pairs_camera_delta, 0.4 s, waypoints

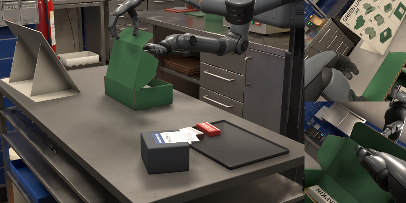R -30 -130 1889, -47 83 -31, -44 -52 -73, 27, tips 58 103 74, 33 142 97, 6 151 105, -22 144 97. L -94 -249 1808, 12 94 30, 98 -16 10, 49, tips 17 -17 123, 27 -83 125, 6 -83 125, -16 -83 121. Base. Camera 1404, -1 -95 -30

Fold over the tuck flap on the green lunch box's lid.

R: position x=-3 y=+0 z=-1 rotation rx=+0.3 ry=+0.4 rz=-0.7 grip=+1 thumb thumb_x=+0 thumb_y=+0 thumb_z=+0 index index_x=+0 index_y=+0 index_z=+0 middle middle_x=+0 middle_y=+3 middle_z=-4 ring ring_x=+0 ring_y=-1 ring_z=+1 | L: position x=+10 y=+24 z=+9 rotation rx=+0.4 ry=+1.0 rz=-3.2 grip=+6 thumb thumb_x=+0 thumb_y=+8 thumb_z=+1 index index_x=+0 index_y=+1 index_z=+0 middle middle_x=+0 middle_y=+2 middle_z=+0 ring ring_x=+0 ring_y=+2 ring_z=+0
